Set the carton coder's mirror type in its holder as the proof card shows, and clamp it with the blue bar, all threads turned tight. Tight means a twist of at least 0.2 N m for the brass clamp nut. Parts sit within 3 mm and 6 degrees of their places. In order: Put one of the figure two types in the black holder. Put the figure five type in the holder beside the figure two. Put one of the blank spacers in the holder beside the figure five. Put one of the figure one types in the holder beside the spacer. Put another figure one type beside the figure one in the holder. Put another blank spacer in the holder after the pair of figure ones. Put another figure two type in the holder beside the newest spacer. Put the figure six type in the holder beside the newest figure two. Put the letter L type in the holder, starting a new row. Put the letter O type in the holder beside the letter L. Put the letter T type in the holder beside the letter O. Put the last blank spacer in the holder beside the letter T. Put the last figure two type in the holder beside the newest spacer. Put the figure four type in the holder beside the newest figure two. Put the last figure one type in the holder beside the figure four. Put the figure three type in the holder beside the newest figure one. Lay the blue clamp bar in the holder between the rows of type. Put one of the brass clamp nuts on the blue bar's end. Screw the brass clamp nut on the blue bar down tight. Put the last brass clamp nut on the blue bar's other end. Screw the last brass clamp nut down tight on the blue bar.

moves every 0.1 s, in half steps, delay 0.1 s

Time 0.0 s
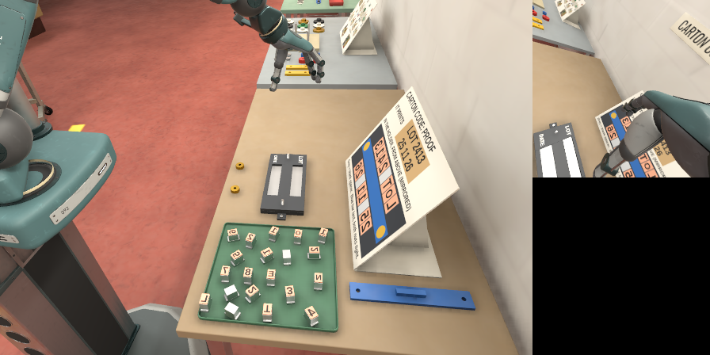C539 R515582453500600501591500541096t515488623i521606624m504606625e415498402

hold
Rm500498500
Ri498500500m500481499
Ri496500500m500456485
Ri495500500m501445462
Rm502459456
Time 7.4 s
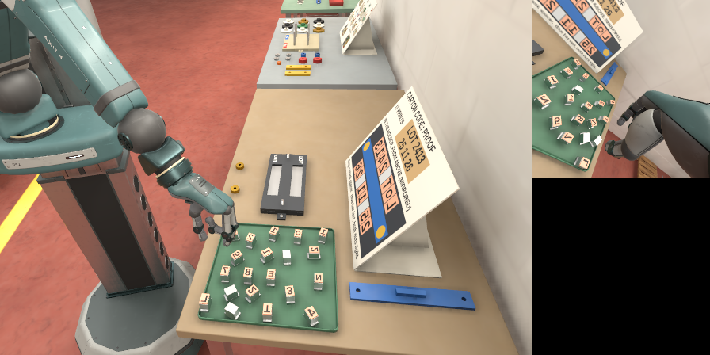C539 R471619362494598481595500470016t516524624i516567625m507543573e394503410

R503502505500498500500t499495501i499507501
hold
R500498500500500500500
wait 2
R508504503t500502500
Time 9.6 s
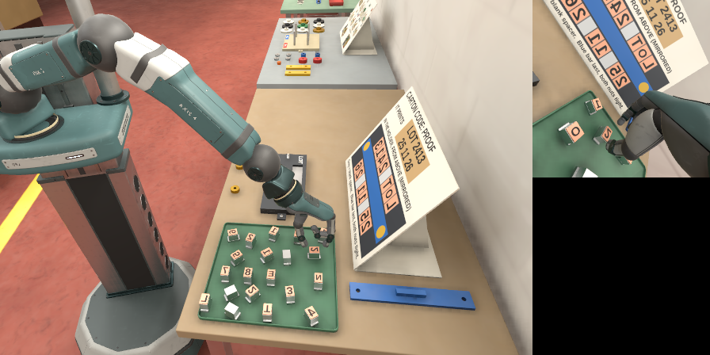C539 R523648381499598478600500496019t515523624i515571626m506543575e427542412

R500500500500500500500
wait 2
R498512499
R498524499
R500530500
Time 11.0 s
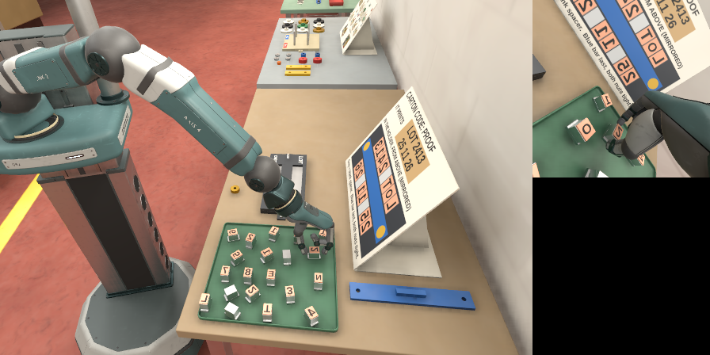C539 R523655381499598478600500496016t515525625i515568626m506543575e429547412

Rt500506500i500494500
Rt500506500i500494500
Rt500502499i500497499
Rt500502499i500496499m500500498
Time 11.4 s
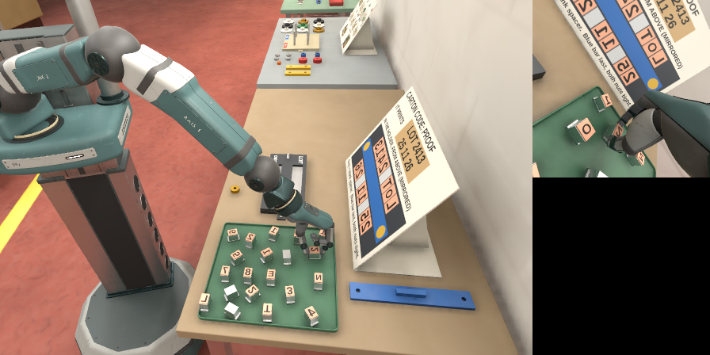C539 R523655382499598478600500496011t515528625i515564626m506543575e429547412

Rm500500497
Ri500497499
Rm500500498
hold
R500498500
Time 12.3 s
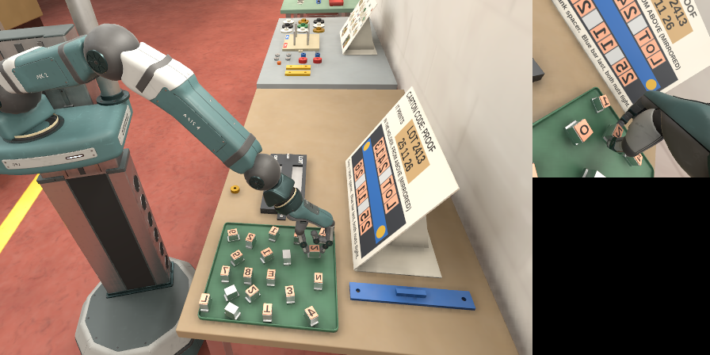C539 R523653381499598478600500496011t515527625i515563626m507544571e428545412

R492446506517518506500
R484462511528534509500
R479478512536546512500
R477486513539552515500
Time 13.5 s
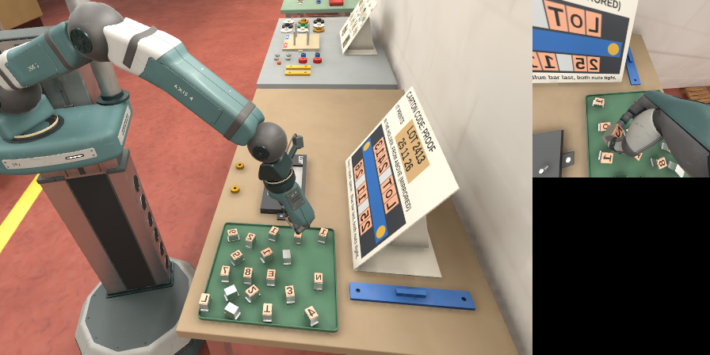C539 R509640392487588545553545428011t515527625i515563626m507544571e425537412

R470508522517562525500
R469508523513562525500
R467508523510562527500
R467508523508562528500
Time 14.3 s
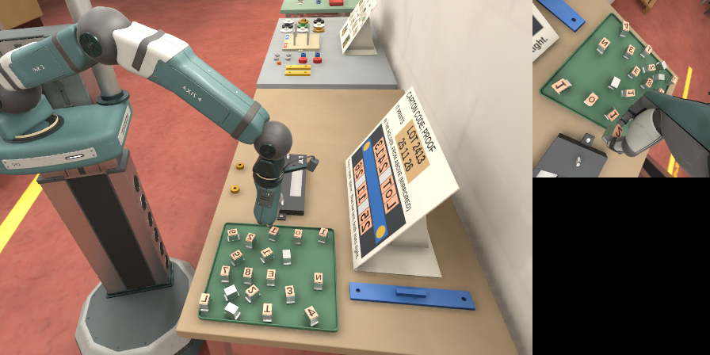C539 R497643403507579561462558428011t515527625i515563626m507544571e427540415

R469508530489558534500
R471508530484558535500
R471508530480556535500
R471508530477552537500
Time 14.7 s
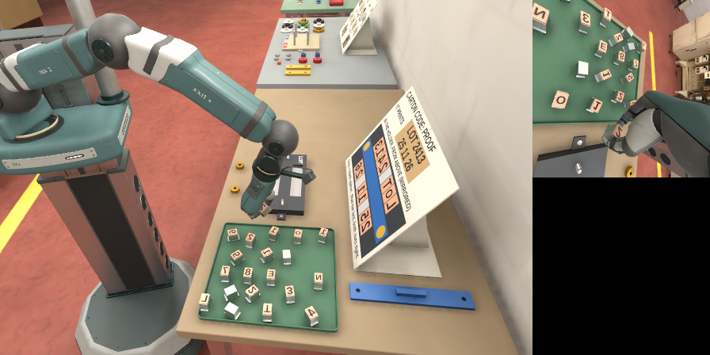C539 R491646408511586550424540449011t515527625i515563626m507544571e430544418

R472508533474550535500
R475510532472546535500
R479518525476536528500
R485528514483524520500
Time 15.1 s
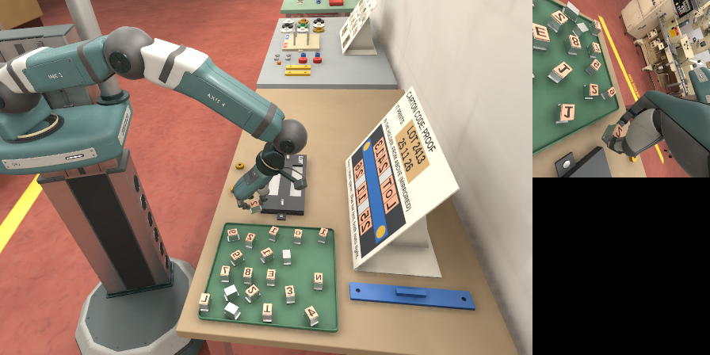C539 R485647414503595530403511477011t515527625i515563626m507544571e433552423

R492534506491512510500
R497534501
R500524500
R501512498
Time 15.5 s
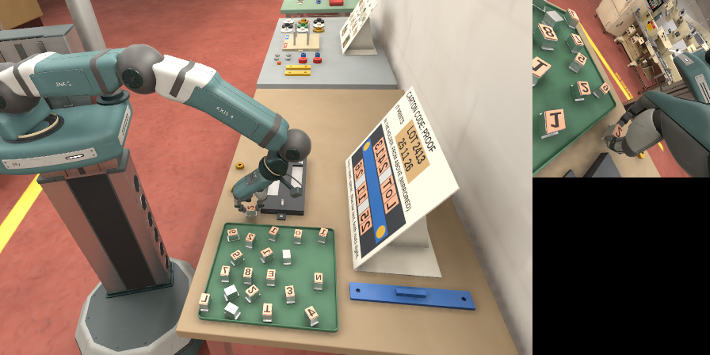C539 R483654416497598522401500487011t515527625i515563626m507544571e435560424

R499504497
R498502499
hold
hold
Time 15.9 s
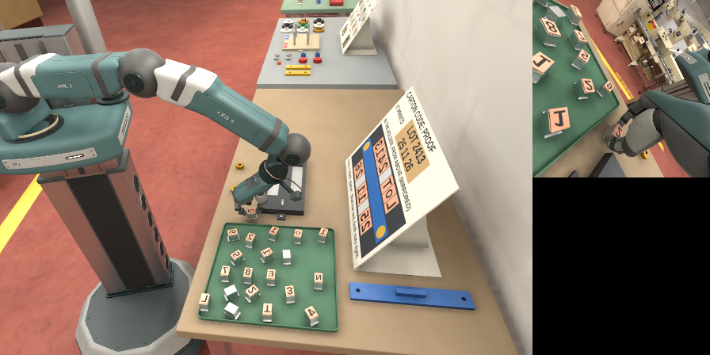C539 R483656416498598522401500487011t515527625i515563626m507544571e435561424

Ri500498499m500500499
Rt500501500i500499500
Rt500499500i500501500m500500501
Rt500496500i500503500m500500501
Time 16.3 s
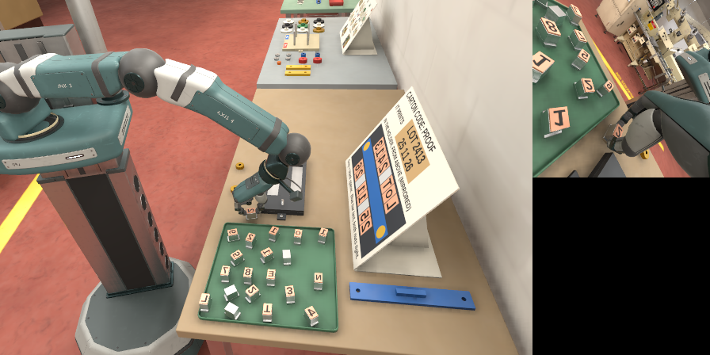C539 R483656416498598522401500487012t515527625i515564626m507544571e435561424

Rt500494500i500505500
Rt500496500i500506500m500500501
Rt500499500m500500502
hold
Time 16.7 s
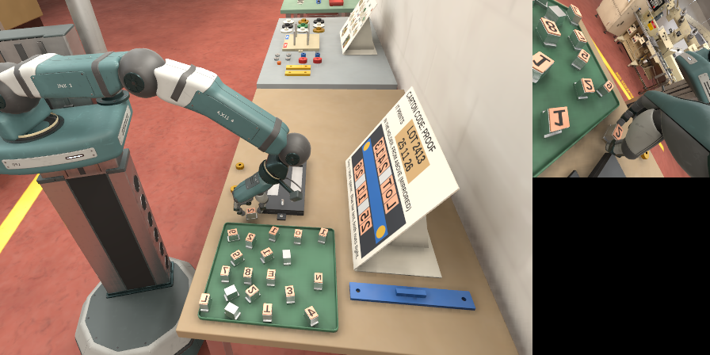C539 R483656416498598522401500487019t515522625i515569626m507544572e435561424

R500496500
R500484500
R500474500503496497500
R497474497515482488500m499500501
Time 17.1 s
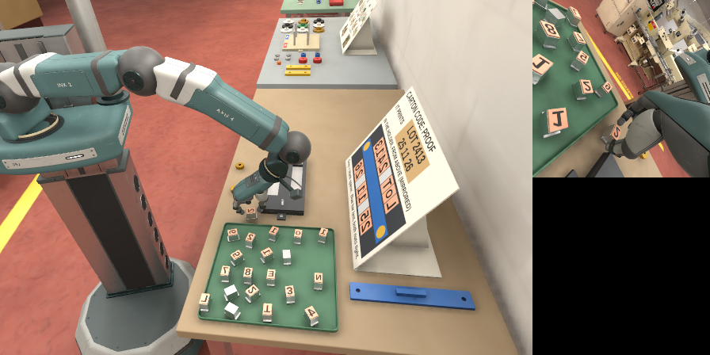C539 R483654416498597522401501487020t515523625i515570626m507544573e435560424

R496478494525464477500
R496486494529454470500
R497490495528450467500
R499492497524448466500
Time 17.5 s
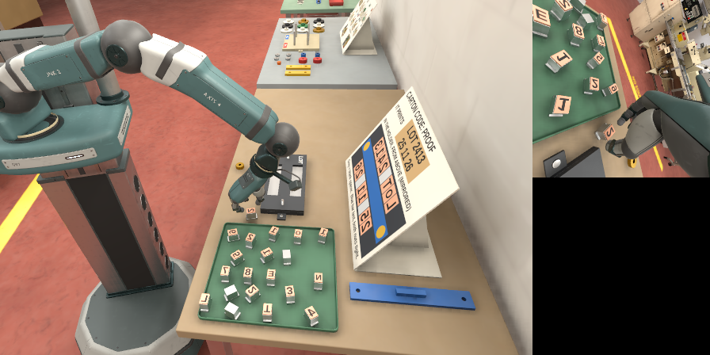C539 R483650416506592539409521464020t515523625i515571626m506544574e432547423

R499494497521446467500
R499496497519444468500
R501496496515442467500
R501498498513442468500
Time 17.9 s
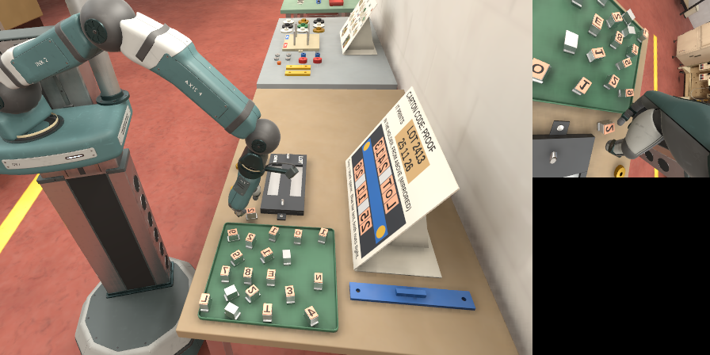C539 R483649416508583555437547438020t515523625i515571626m506544574e427536421

R501500498508442469500
R502500501506440470500
R502500501503440472500
R502500501501440473500
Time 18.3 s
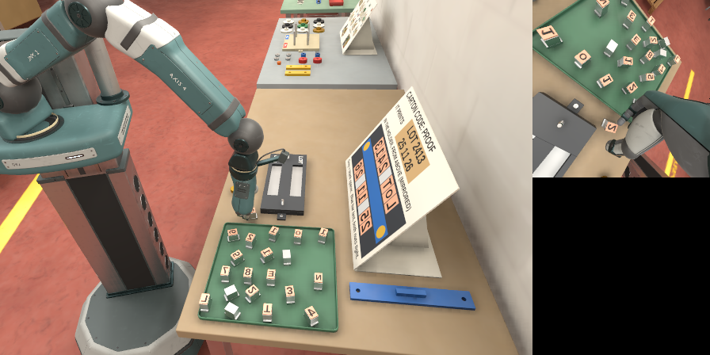C539 R483649416500579562479560423020t515523625i515571626m506544574e423529421

R502500501496440473500
R504500501494438473500
R501502503492438474500
R501502503489438475500
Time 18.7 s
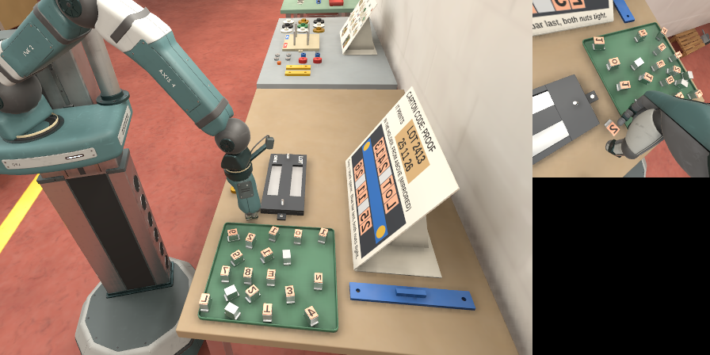C539 R483649416488582557526558422020t515523625i515571626m506544574e421525421

R503500505487440477500
R503500505484440478500
R500500506480440479500
R498502506478440478500
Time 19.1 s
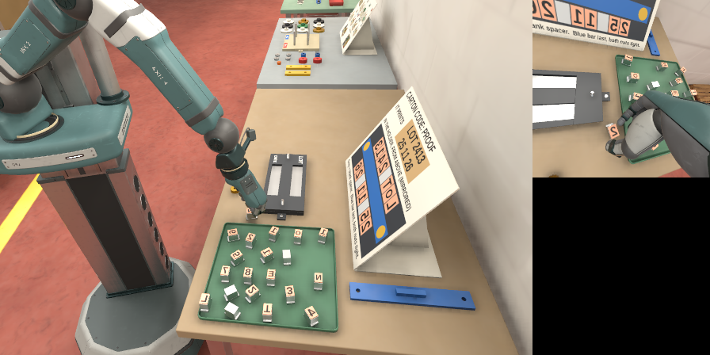C539 R484650416481589540565542437020t515523625i515571626m506544574e419522422

R497502508475442479500
R499502508473442479500
R499502508471444480500
R497502509470444482500
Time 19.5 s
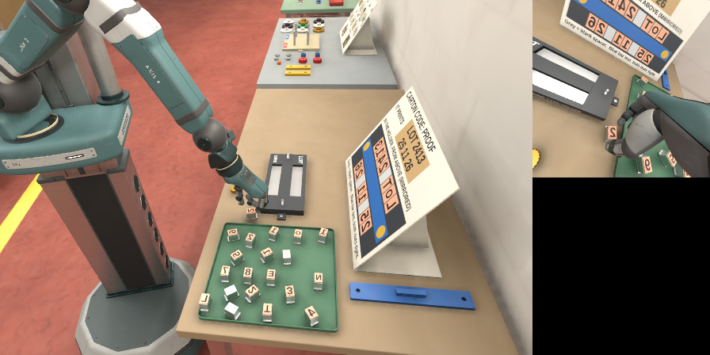C539 R484650416483597515591521466020t515523625i515571626m506544574e418519424

R495502509468446481500
R495504509466448480500
R496506507466450482500
R498516506475464487500
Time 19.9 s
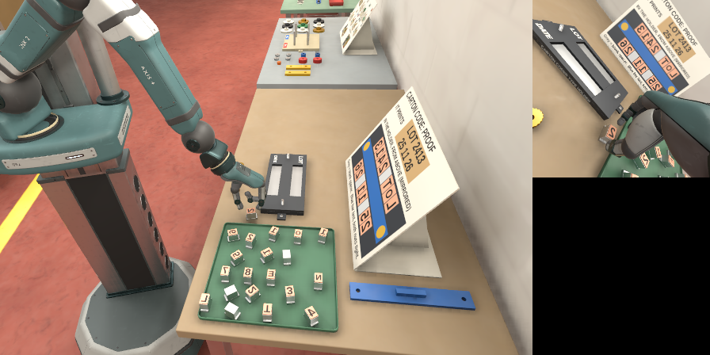C539 R483651417496599488600504500020t515523625i515571626m506544574e417518426

R499526504485480493500
R497526501
R499516502499498497500t501507500i500494500
hold
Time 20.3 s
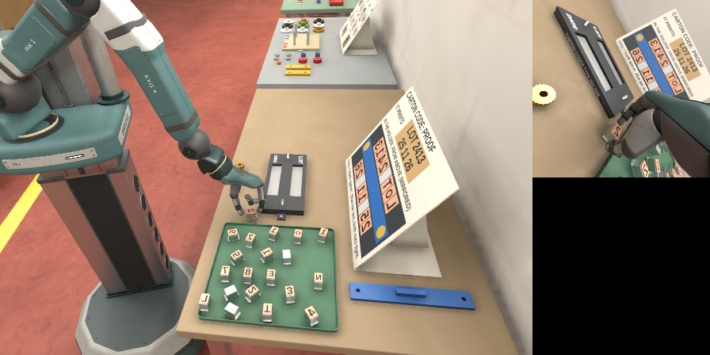C539 R483655417503597478599500513019t515523625i515570626m506544574e420521426

R500502500500500500500t500507500i500494500
Rt500506500i500494500
Rt500502499i500497499
Rt500502499i500496499m500500498
Rm500500497
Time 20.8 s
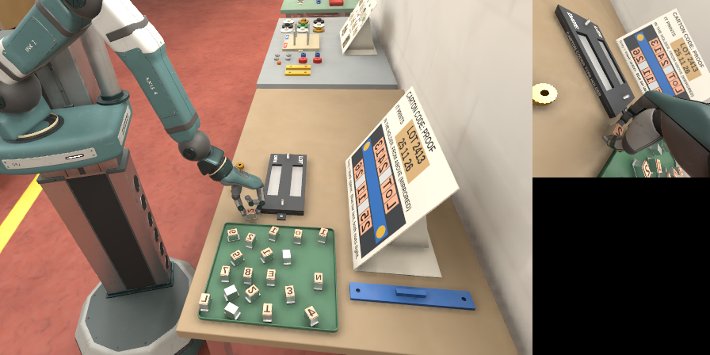C539 R483656417503597478599500513011t515529625i515565626m506544574e420522426

Rt500503499i500497499
Ri500498499m500500498
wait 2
R498500499502504501500
R498502499506508500500
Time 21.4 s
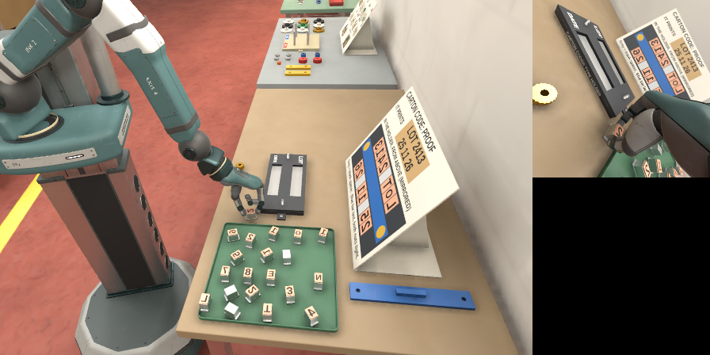C539 R483656417503597478599500513011t515529624i515565625m506544571e420522426

R501502498511516499500
R501502498516522501500
R501500496521528501500
R499500496523534499500
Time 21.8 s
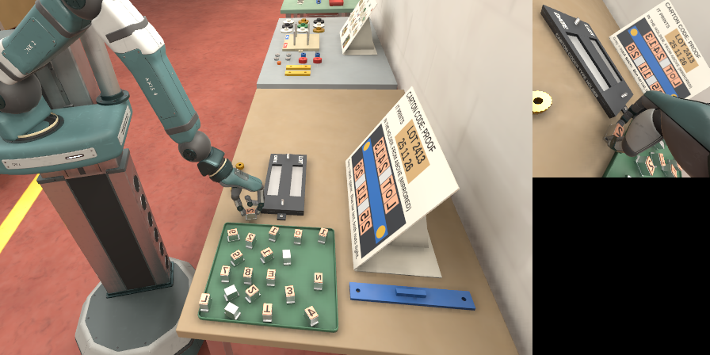C539 R483656417501599485600500503011t515529624i515565625m506544571e420523426

R500502494526536498500
R498502493525536496500
R497502495525536494500
R497502495523534493500
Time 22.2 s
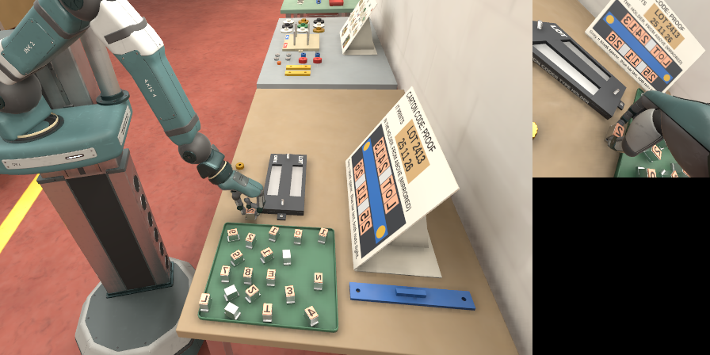C539 R483656416501600502598500478011t515529624i515565625m506544571e420523424

R499504497515522494500
R499502497
R498494499
R498480499
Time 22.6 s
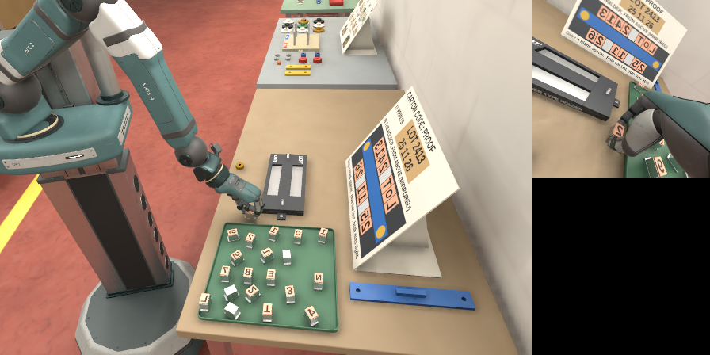C539 R483657416506599513593500463011t515529624i515565625m506544571e420523423

R500458500500500500500
R501442503
R512442521499494502500
R525456544499488502500
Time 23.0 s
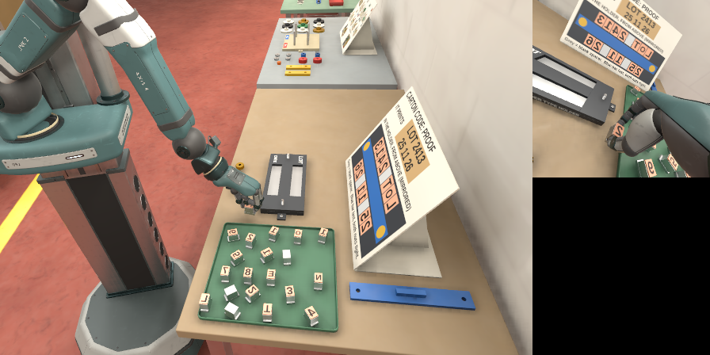C539 R483649416506599513593499462011t515529624i515565625m506544571e416518424

R545476574497480501500
R559492595496474501500
R558500597496474501500
R551502582497480501500
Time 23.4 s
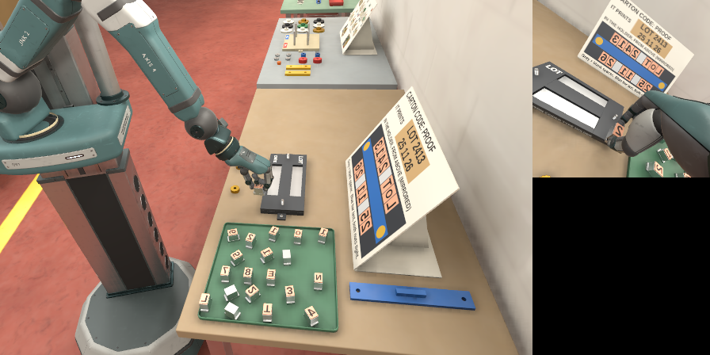C539 R491643430503599512597500475011t515529624i515565625m506544571e416516431

R530510542
R515518507
R503518491
R500508494501502498500
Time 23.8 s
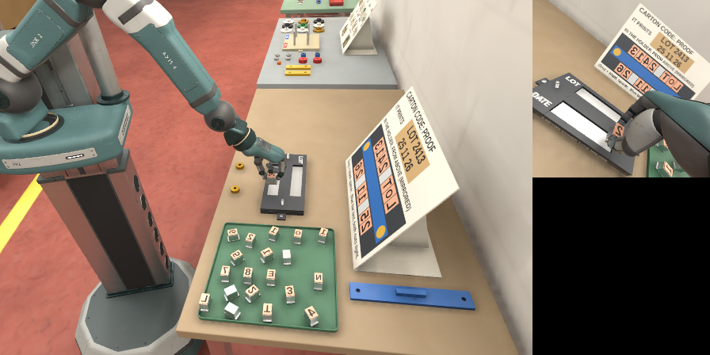C539 R498645439501599510599501484011t515529624i515565625m506544571e420520436

R499502497
hold
hold
hold
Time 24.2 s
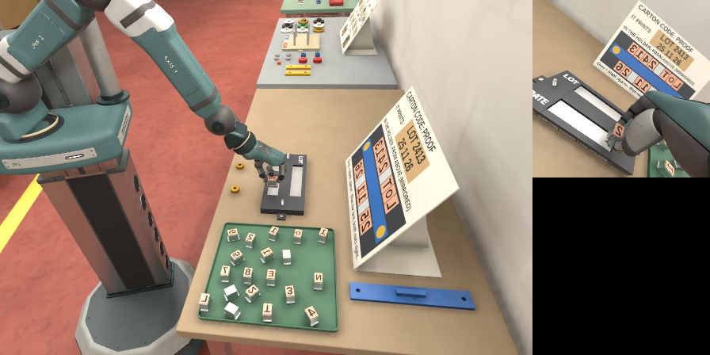C539 R499647438502599511599500483011t515529624i515565625m506544571e420521435

R498500499
hold
hold
Rt501503500m500500499
hold
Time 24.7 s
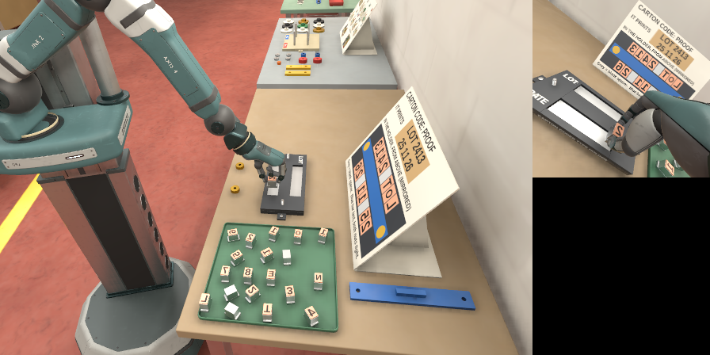C539 R498647438502599511599500483011t515529624i515565625m506544571e420521435

hold
R499506497
R499512496499500497500
R500516494
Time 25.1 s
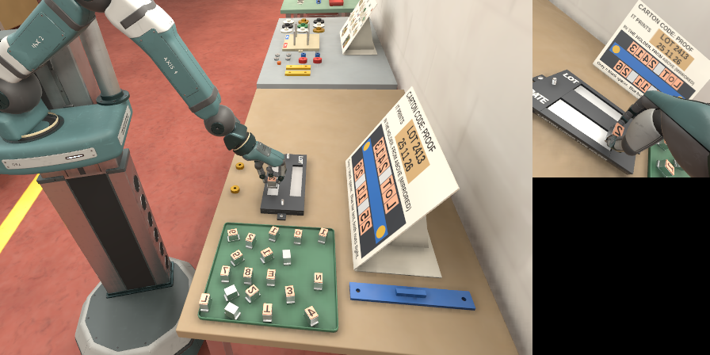C539 R498648438502599510598500483011t516529625i515565625m506544570e420521435

R498516493
R498514493
R498514493501502498500
R499514496
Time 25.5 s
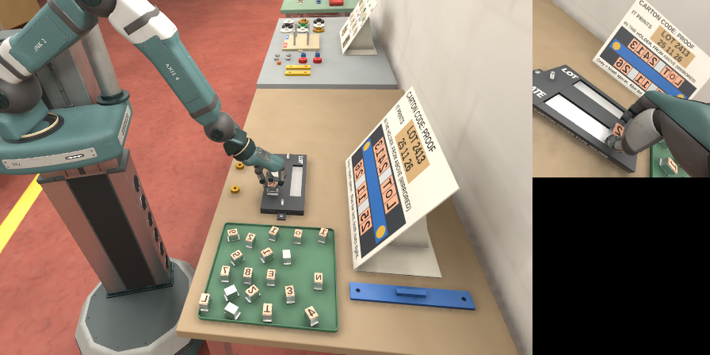C539 R498651437503599510598499483011t516529625i515565625m506544570e422524435

R499512497
R498510499
R498508499
R498504499
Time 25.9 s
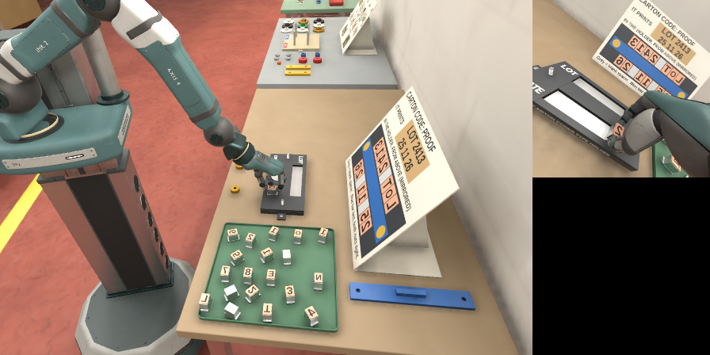C539 R498653436504599510598498482011t516529625i515565625m506544570e423525434

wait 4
Rt500501500i500499500
Rt500499500i500499500
Rt500498500i500502500
Rt500496500i500504500
Rt500495500i500505500
Rt500495500i500503500
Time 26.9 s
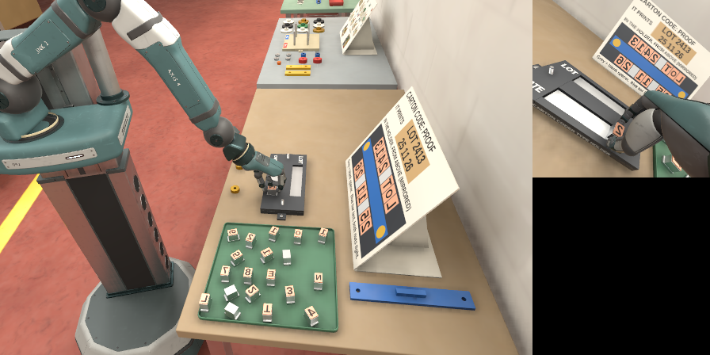C539 R498654436504599510598498482014t515527625i515567625m506544570e423526434

Rt500498500m500500502
hold
R499494502m500500502
R500484506500498500500m500500502
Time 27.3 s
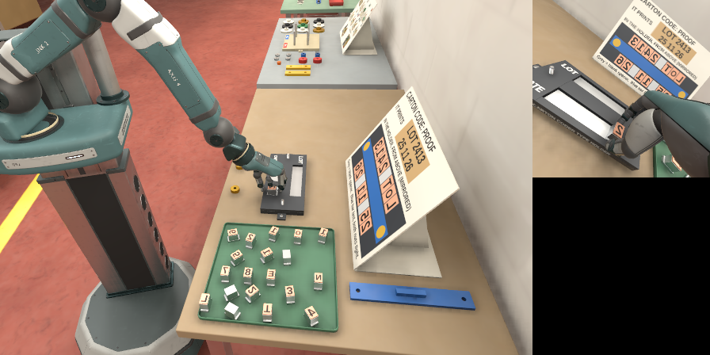C539 R498654436504599510598498482019t515523625i515570626m506544571e423526434

R497472501500500500500t500506499i500497500
R489462488502506501500m500499500
R478466459504514499500t500504499m500500501
R466482424507524498500t500499500
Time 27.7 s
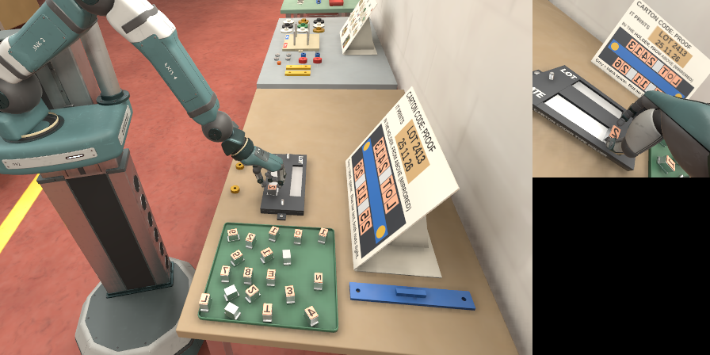C539 R497649436504599511598498481014t515527624i515568626m506544573e421522434

R457498400507532498500
R454504390509534499500m500500501
R454504390507534498500
R454502390508534496500
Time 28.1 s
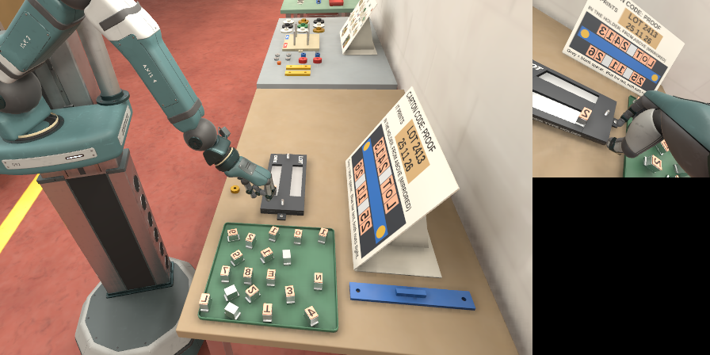C539 R489647418508599515592499461014t515527624i515568626m506543574e417518425

R452502389508536496500
R452504389508536496500
R455504395505532497500
R458504404505530497500
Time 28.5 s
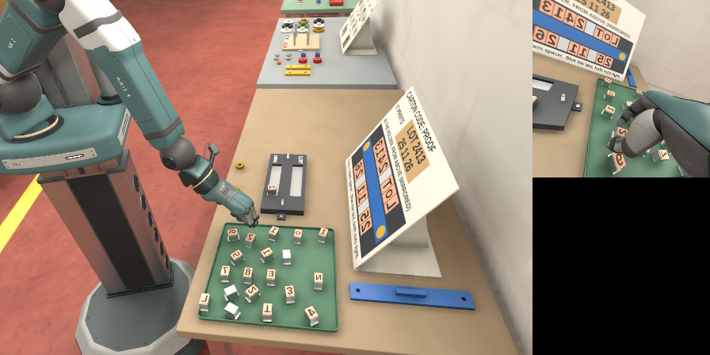C539 R481647396515597518579499439014t515526624i515568626m506543574e413517415

R466502424505524497500
R476502450503516499500
R488500473
R494500485500504500500
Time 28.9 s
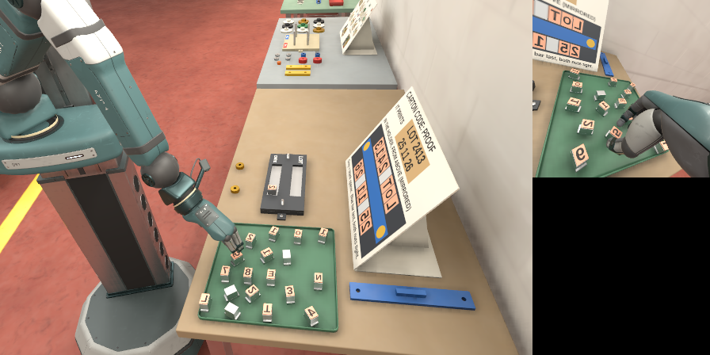C539 R474648381520596518568500427014t515526624i515568626m506543574e410517407

R497500491
hold
hold
hold
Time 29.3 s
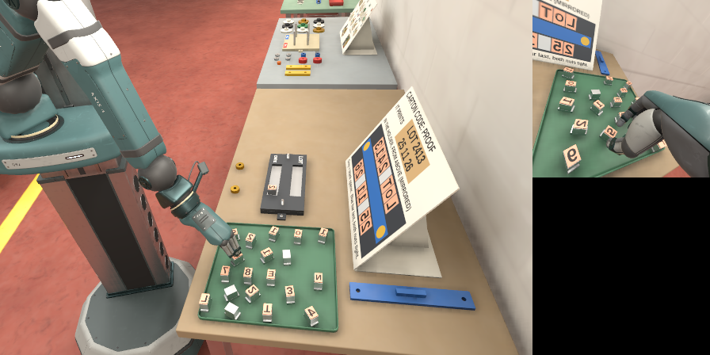C539 R473648379520596518567500425014t515526624i515568626m506543574e410518406

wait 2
R509508499
R515520499500498500500
R515528499
R509528499
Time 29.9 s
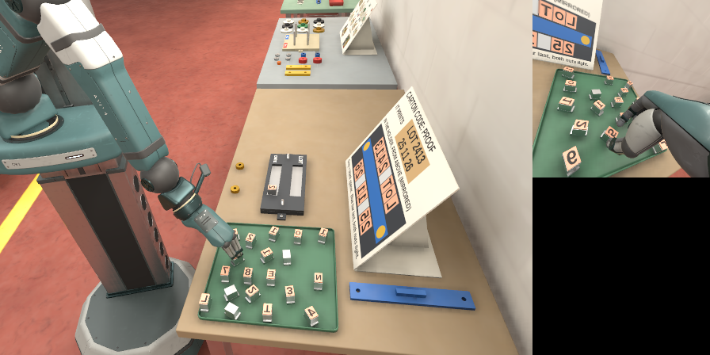C539 R475650379520596518567500426014t515526624i515568626m506543574e411519406

R502522501
R500514500
R500506500
hold
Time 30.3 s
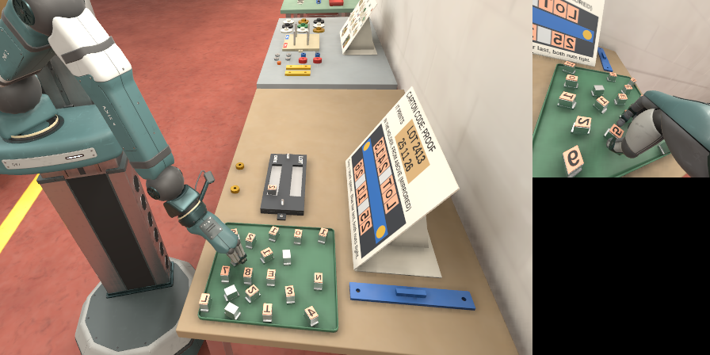C539 R476654379520596518567500426014t515526624i515568626m506543574e414523404

hold
R498500499t500505500i500495500
hold
Rt500505500i500494500
Rt500504500i500494500
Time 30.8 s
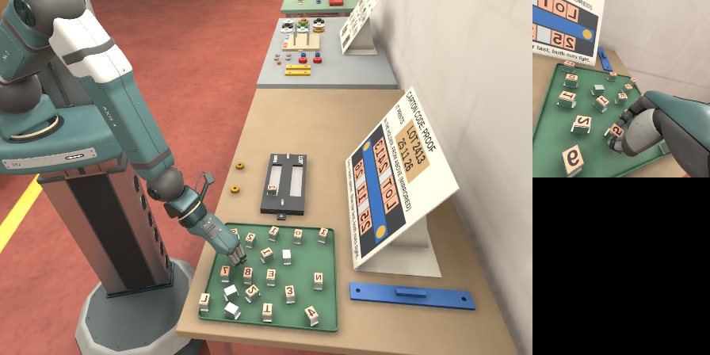C539 R476655379520596518567500426009t515530624i516564626m506543574e414524404

Rt500504500i501494500
Rt500502499i501497499m500500499
Rm500500498
Rm500500497
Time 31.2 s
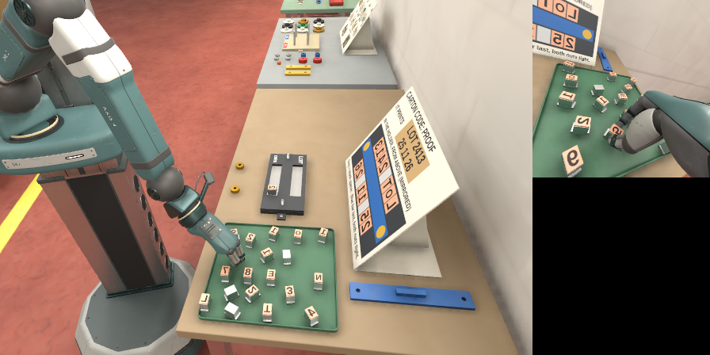C539 R476655379520596518567500426006t515531625i516561626m506543574e414524404

Ri500498499
hold
hold
R500488500
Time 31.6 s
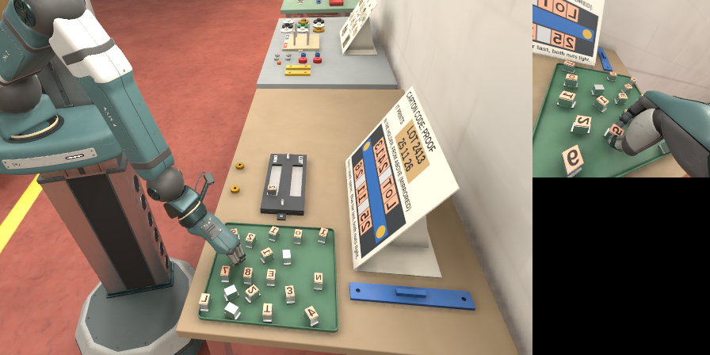C539 R476655379520596518567500426007t515531624i516561625m506544571e414524404

R500474500
R499454502
R501442511500498500500
R503456541500492500500
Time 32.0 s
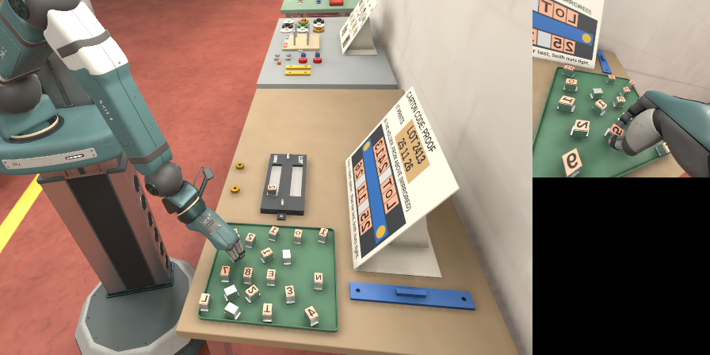C539 R476650379520596518567500426007t515531624i516561625m506543571e411520406

R508480577500484500500
R513502607500478500500
R516514623500474500500
R514520623500474500500
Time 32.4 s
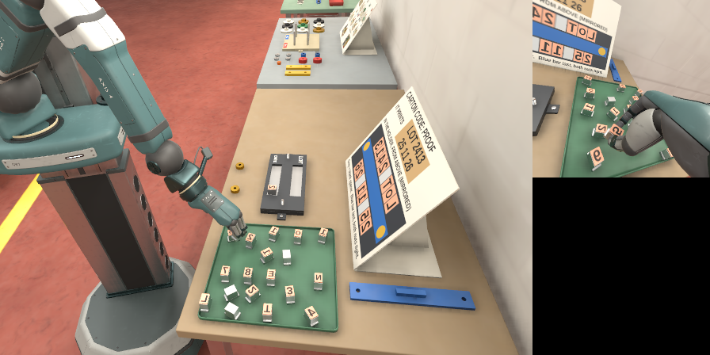C539 R477644393518596520574500433007t515531624i516561625m506543571e410515413

R513522607500478500500
R508526577502484501500
R505528548502490501500
R503532524
